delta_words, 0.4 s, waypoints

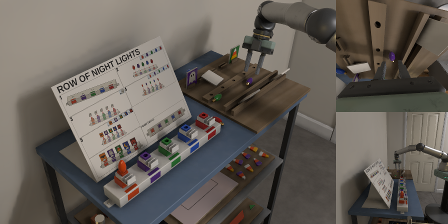R 319 775 1284, -22 90 -37, 86 0 -51, 34. Base. Camera 1703, 0 61 80, 100 0 0

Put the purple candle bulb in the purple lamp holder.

R left 6 down 39 near 9 ccw 1 B500500500
